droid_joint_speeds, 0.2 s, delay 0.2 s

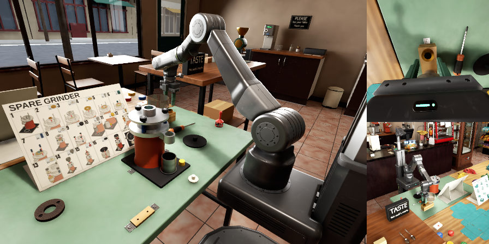R joints 11 59 52 0 70 78, 697 -195 116, 0 0 -100, -100 0 0, 46. Torso joints 407. Base. Camera -53 606 515, 56 -71 -43, -77 -64 5

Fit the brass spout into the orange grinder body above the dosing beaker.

[-0.02, 0.14, 0.12, -0.04, -0.28, -0.01, 0.44, 0.000, 0.000, 0.000, 0.00]
